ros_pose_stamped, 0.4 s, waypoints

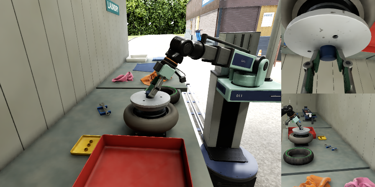R 477 -590 182, 17 -54 -82, 95 30 0, 37. Base. Camera 1134 -547 429, -93 -12 -36, -12 99 -3
pose: {position: {x: 0.4772, y: -0.5898, z: 0.1818}, orientation: {x: 0.563, y: 0.771, z: -0.175, w: 0.239}}
gripper: {position: 0.0367}
base: {forward: 0.0000, left: 0.0000, turn_left: 0.000}

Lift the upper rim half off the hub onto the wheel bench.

pose: {position: {x: 0.3524, y: -0.6779, z: 0.2035}, orientation: {x: 0.622, y: 0.724, z: -0.195, w: 0.225}}
gripper: {position: 0.0000}
base: {forward: -0.0001, left: 0.0000, turn_left: 0.000}
